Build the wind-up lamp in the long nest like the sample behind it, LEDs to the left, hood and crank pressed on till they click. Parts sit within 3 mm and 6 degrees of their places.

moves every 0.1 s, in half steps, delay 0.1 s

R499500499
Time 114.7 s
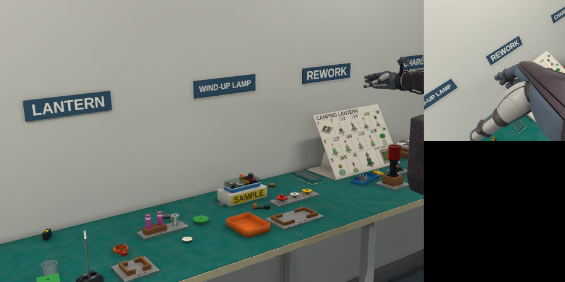C514 R634565692409527533530487594080t513490603i518589604m503590605r489590602l476588586e730558671

hold
Ri501500500r500491501l500498501
Rm501500500r500464495l502480506
Ri502500500m502500500r502446473l505455497
Rr502455456l506448474
Rl504465460
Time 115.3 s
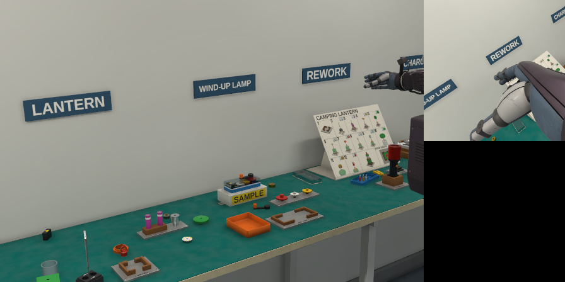C514 R634565692409527533530487594080t513490603i519589604m504590605r489555597l478567591e730558671

Rr501496480
Rl500499486
Rr500500498l501500498
Rr500501496l500501498 B500499502
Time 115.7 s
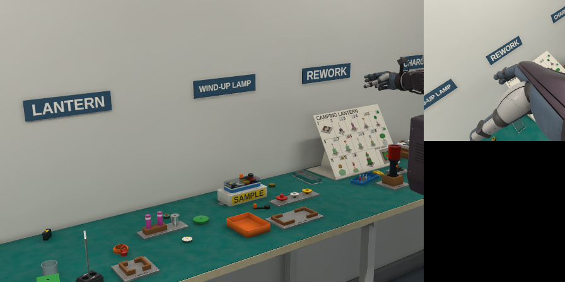C514 R634565692409527533530487594080t513489603i520589604m505590605r492533559l482532552e730558671

Rr500501497 B500497507
B499494515
Rr500500499 B499490524
B499487532
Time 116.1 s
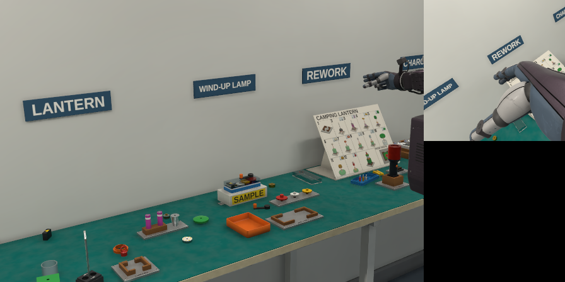C514 R633565691409527531528487595080t513489603i520589604m505590605r492534556l482533551e730558672

B499484539
B499481546
B499479553
B499476559
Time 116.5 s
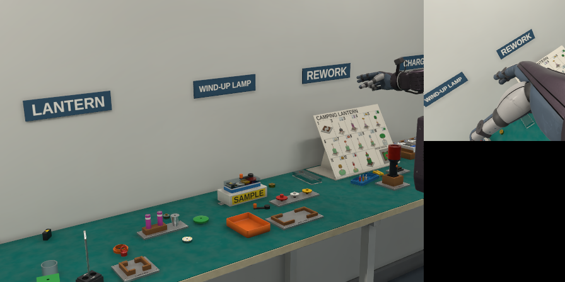C514 R627565689406527521518487597080t513489603i520589604m505590605r492534556l482533550e726558681

B498474565
B498471570
B499469575
B499467579
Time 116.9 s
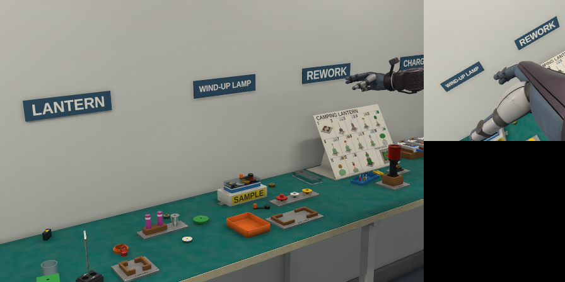C514 R618565684404527504500487599080t513489603i520589604m505590605r492534556l482533550e716558694

B499467582
B499466584
B499465586
B499464588
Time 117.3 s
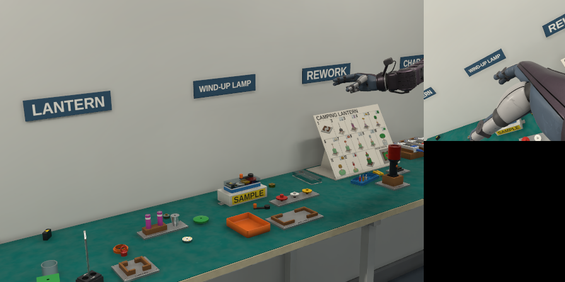C514 R607565676405527481477487597080t513489603i520589604m505590605r492534556l482533550e701558707

B499464589
B499464588
B499464587
B499465586
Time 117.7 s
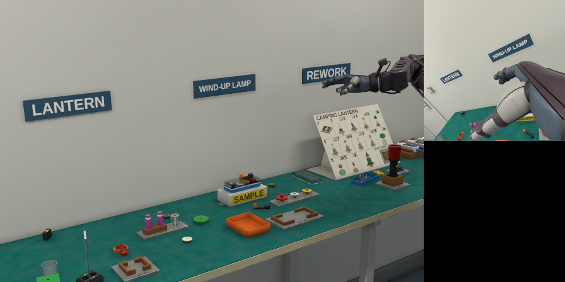C514 R599565664413527458454487588080t513489603i520589604m505590605r492534556l482533550e681558718

B499467582
B499468580
B499469576
B499471571
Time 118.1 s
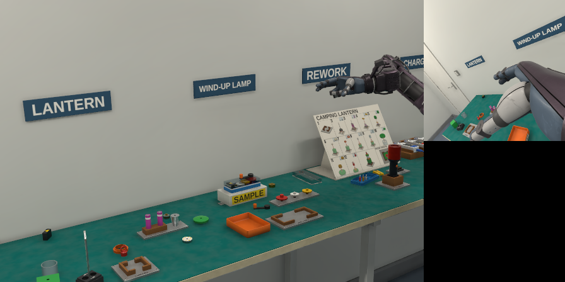C514 R593565649427527437432487572080t513489603i520589604m505590605r492534556l482533550e655557724

B499473566
B499475561
B499478555
B499480548
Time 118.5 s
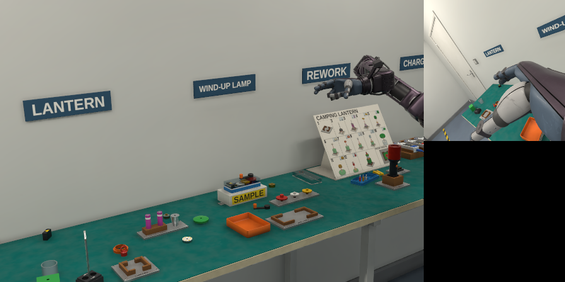C514 R591565640439527425421487560080t513489603i520589604m505590605r492534556l482533550e643557724

B499483541
B499486533
B499490526
B499493518
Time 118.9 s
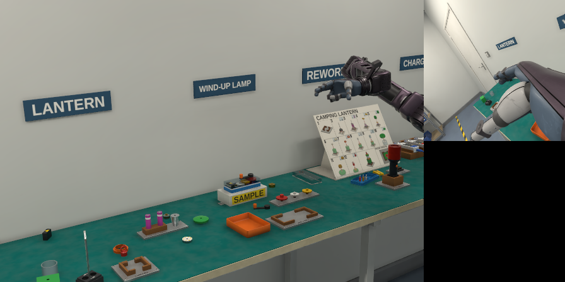C514 R591565633449527418414487550080t513489603i520589604m505590605r492534556l482533550e632557722

B499496511
hold
hold
hold
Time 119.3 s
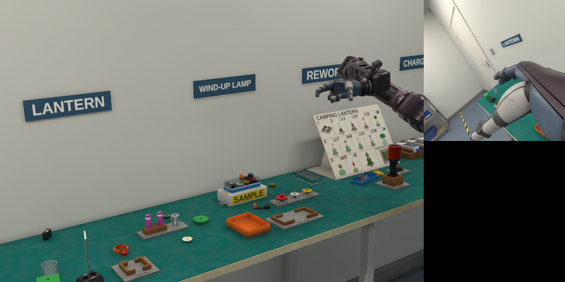C514 R591565630452527417412487547080t513489603i520589604m505590605r492534556l482533550e629557721

hold
R501496499
R501486499e501488501
R501470499e501470501
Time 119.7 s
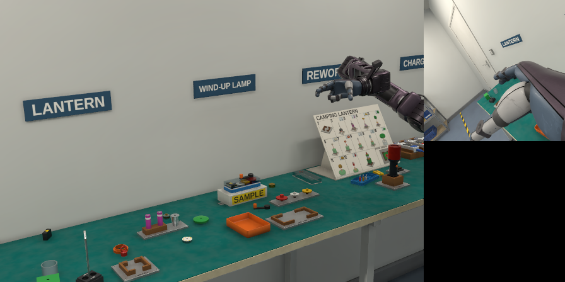C514 R591564630452527417412487547080t513489603i520589604m505590605r492534556l482533550e629557722

R503454497e501456501
R503444497e501452501
R503446497e501454501
R500448497e501454501
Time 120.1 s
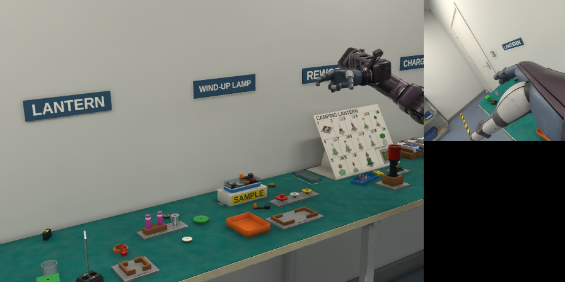C514 R591555630452527417412487547080t513489603i520589604m505590605r492534556l482533550e629550722

R500456497e501456501
R500458497e501458501
R503460497e500460503
R503460497e499460501
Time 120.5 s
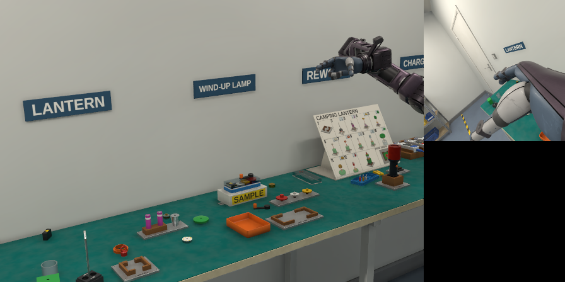C514 R591546630452527417412487547080t513489603i520589604m505590605r492534556l482533550e630541722

R501464499e499460501
R501476499e497470503
hold
hold
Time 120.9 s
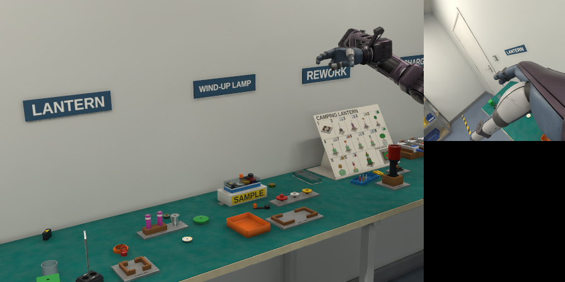C514 R591540630452527417412487547080t513489603i520589604m505590605r492534556l482533550e629533722

hold
hold
hold
R483510503497504492500t500505501i500492501m500495500e504500504
R464524512492508482500e507500507
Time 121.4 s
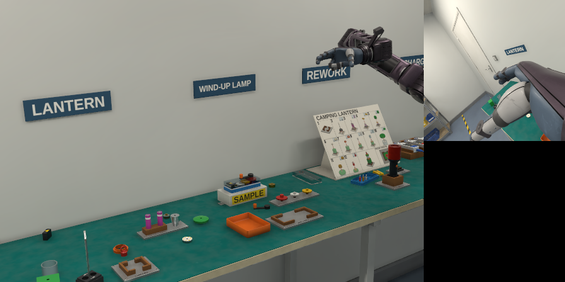C514 R591540631452527417412487547080t513489603i520589604m505590605r492534556l482533550e629533722

R448538525489514473500m500495500e503512514
R444546533485516469500t500505500i500498500m500495500e498524517
R447558538484516468500t500507501i500498500m500497500
R453564541481518468500t500522501i500490501m500490500r500500498l500500498
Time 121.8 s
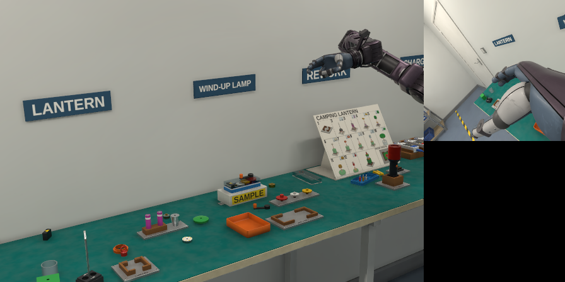C514 R581548636449529419417508555073t513496604i520581605m505583605r492534556l482533550e629537725

R462570543479518469500t500501500i500501500m500498500r499500500l501500500
R470572546479518472500i500502500r500500501
R479578549479520472500t500490499r500500501l500500501
R484582549479522472500m500502500e509540528
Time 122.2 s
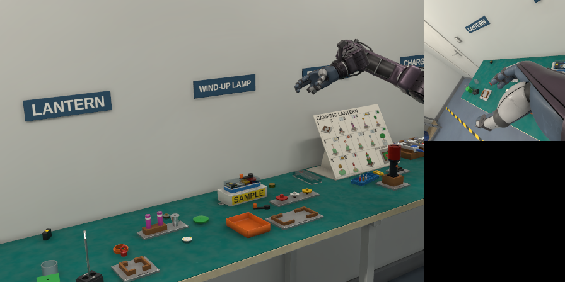C514 R573561644446529421426530561063t513503605i520579606m505579605r491534555l482533550e629544728

R493584548481522474500e512536525
R498584548484522474500e515534525
R504584551484524474500
R508584552484526474500
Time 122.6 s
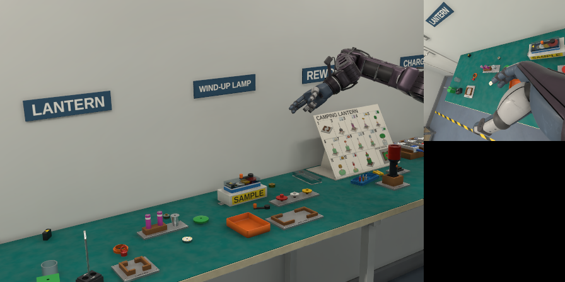C514 R571578655440529425444551565069t513498605i520580606m505581605r492534556l482533550e631551734

R511582552484526474500
R513580551485528475500
R513578551488528475500
R513574548489528473500
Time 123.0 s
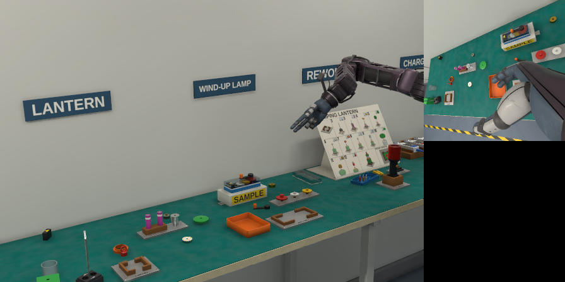C514 R572595666433533433467567566069t513498605i520580606m505581605r492534556l482533550e634559739

R511570549491528472500
R511568549492530473500e512512508
R510566548492530473500
R510562545492530473500
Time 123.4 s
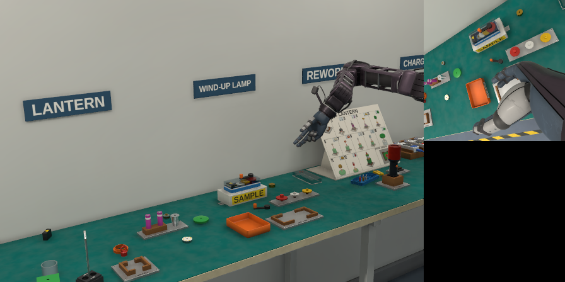C514 R574611678427543447497576565069t513498605i520580606m505581605r492534556l482533550e638564741

R511560544492528473500
R513558545494528475500
R514556543495530473500
R515552542495530473500
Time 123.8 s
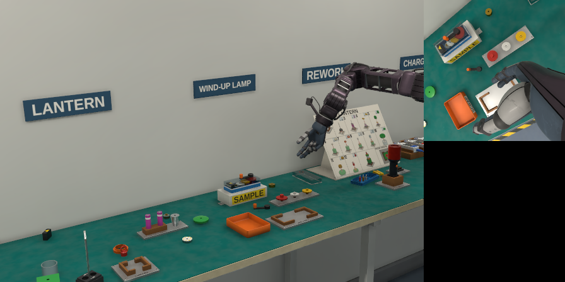C514 R576624688427554459524577559069t513498605i520580606m505581605r492534556l482533550e639567742

R517550541492530473500
R519546541491530475500
R524544542492530476500
R527542542492532476500
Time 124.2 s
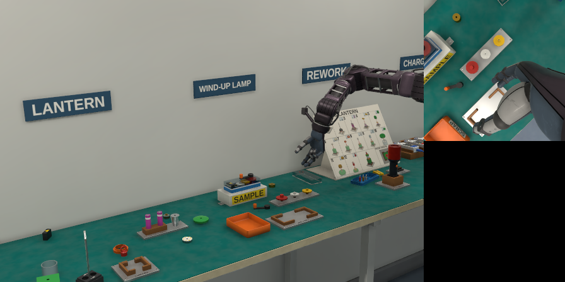C514 R579633696430564469546574549069t513498605i520580606m505581605r492534556l482533550e640568743

R531540540492532476500
R532536539492532476500
R536532540492532479500
R541528541492532479500
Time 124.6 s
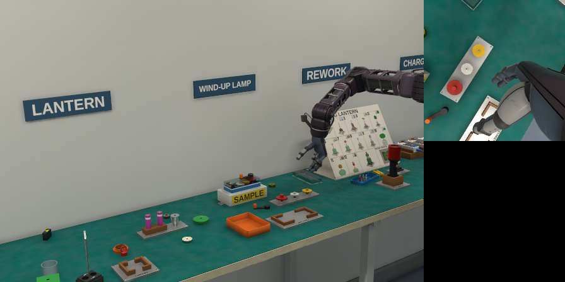C514 R584642705436574480567567532069t513498605i520580606m505581605r492534556l482533550e642570745

R548524543492534479500
R552522544492534479500
R559518545494536480500
R565514545495534482500
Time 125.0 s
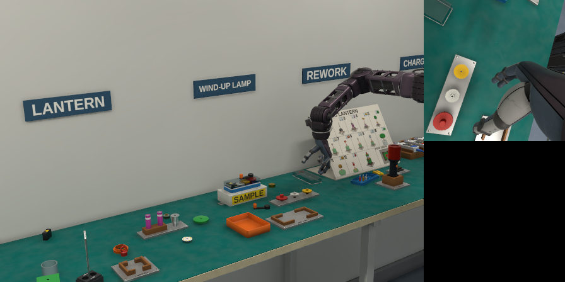C514 R595648716445583492583556509069t513498605i520580606m505581605r492534556l482533550e650572749

R572510543495534482500
R578510546495536482500
R580508546497536480500
R582508545498534479500
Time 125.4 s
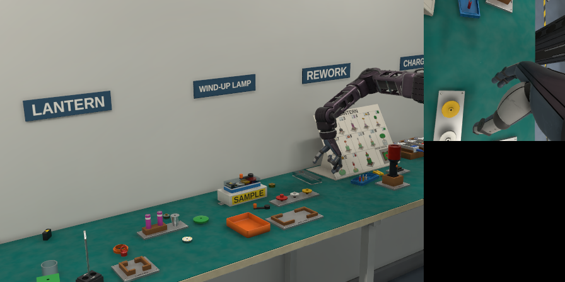C514 R610651726455589501588545485069t513498605i520580606m505581605r492534556l482533550e662572753

R583508546499534477500
R582508547502532477500e547488509
R578508549504530476500
R575510555504530473500
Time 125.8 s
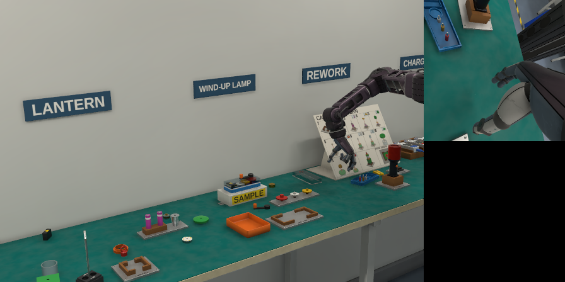C514 R625652735468594509588533467069t513498605i520580606m505581605r492534556l482533550e671572754

R571512559505530472500
R567514563505530472500
R561520566505528472500
R556524569505528472500
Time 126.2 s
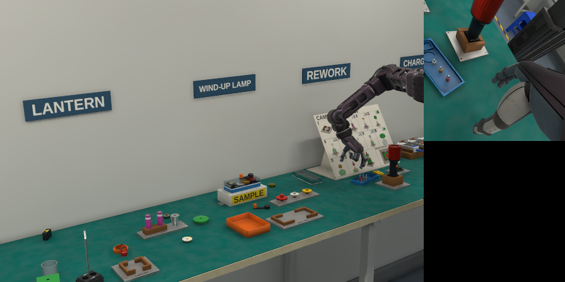C514 R640655747489598516584518450069t513498605i520580606m505581605r492534556l482533550e676570755

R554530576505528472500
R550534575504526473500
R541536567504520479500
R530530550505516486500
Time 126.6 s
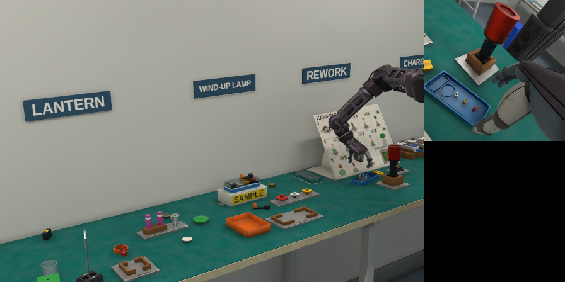C514 R652661763512598519575504434069t513498605i520580606m505581605r492534556l482533550e671571754

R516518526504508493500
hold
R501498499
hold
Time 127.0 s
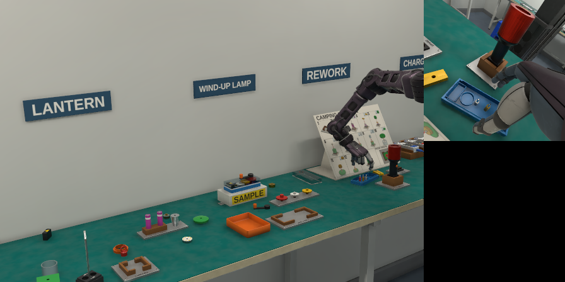C514 R656666770520596519570500429069t513498605i520580606m505581605r492534556l482533550e664573753

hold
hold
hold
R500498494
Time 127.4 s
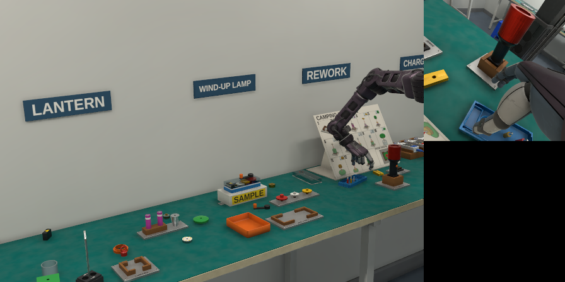C514 R656665770519596519571500429069t513498605i520580606m505581605r492534556l482533550e664573753

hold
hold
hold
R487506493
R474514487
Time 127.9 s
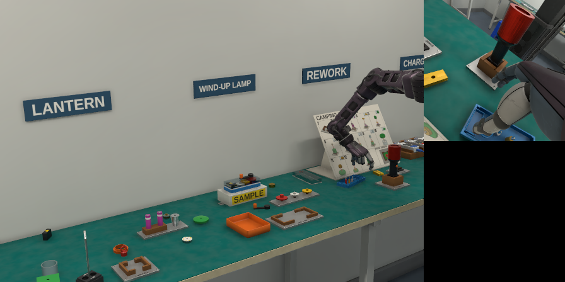C514 R656665769519596520571500429069t513498605i520580606m505581605r492534556l482533550e664573753

R466520481
R465522478
R467524480
R470526482e466528484
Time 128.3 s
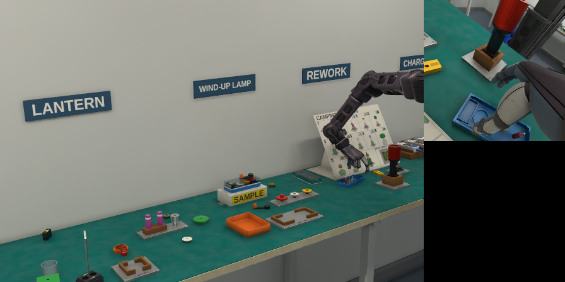C514 R649670766520596519571500429069t513498605i520580606m505581605r492534556l482533550e655577750

R476530485
R486534489500502500500
R490534493
R497530497
